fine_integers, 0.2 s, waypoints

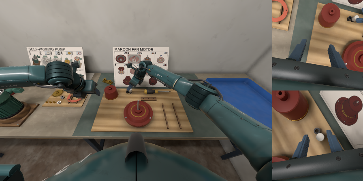R 616 44 879, 16 46 -87, 94 -34 0, 45. L 445 224 987, 47 -1 -88, -2 -100 0, 56. Base. Head 0 45. Camera 111 0 1337, 71 0 -70, 0 -100 0
61622,4393,87901,-22779,-16001,-5930,4498,44530,22429,98653,30456,-250,7593,5627,0,0,0,11,7790

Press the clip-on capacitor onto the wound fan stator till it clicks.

62024,4292,85101,-22751,-16027,-5916,4498,44555,22447,98625,30456,-247,7585,5627,-9,2,-1,3,7789
